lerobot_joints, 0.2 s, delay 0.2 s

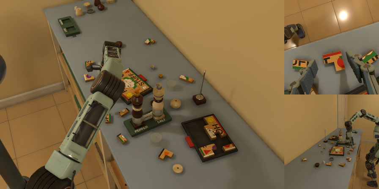R joints -31 62 44 62 -27 74 -111, 362 506 81, -24 1 -97, 4 100 0, 67. Torso joints 387. Base. Camera 98 -494 1135, 30 63 -72, 90 -44 0
{"j1.pos": -30.9, "j2.pos": 62.2, "j3.pos": 43.9, "j4.pos": 62.1, "j5.pos": -27.0, "j6.pos": 74.2, "j7.pos": -110.6, "grip.pos": 48, "t1.pos": 387.4, "forward.pos": 0.0, "left.pos": 0.0, "turn_left.pos": 0.0}

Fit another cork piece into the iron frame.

{"j1.pos": -31.1, "j2.pos": 64.7, "j3.pos": 42.7, "j4.pos": 63.2, "j5.pos": -27.8, "j6.pos": 70.4, "j7.pos": -110.0, "grip.pos": 48, "t1.pos": 387.4, "forward.pos": 0.0, "left.pos": 0.0, "turn_left.pos": 0.0}
